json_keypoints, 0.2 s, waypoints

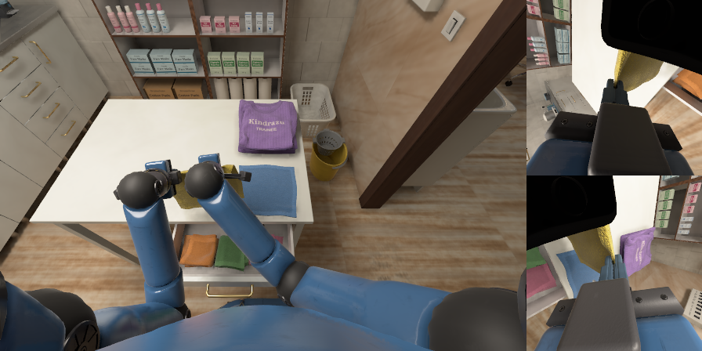R 506 144 1060, 68 10 -72, 71 11 69, 5. L 486 270 1058, 69 11 -72, -71 -12 -69, 4. Base. Head 0 55. Camera 103 0 1598, 57 0 -82, 0 -100 0
{"right": {"points": [424.0, 131.1, 1146.3, 497.1, 142.2, 1051.0, 515.1, 145.1, 1068.4]}, "left": {"points": [403.6, 257.2, 1144.8, 477.3, 269.0, 1050.0, 494.5, 271.8, 1066.9]}, "base": [0.0, 0.0, 0.000], "head": [-0.002, 0.960]}

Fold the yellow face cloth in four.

{"right": {"points": [415.4, 153.1, 1143.0, 490.7, 165.5, 1049.9, 504.8, 167.8, 1063.8]}, "left": {"points": [393.8, 278.6, 1142.8, 468.6, 291.5, 1049.4, 482.8, 293.9, 1063.2]}}
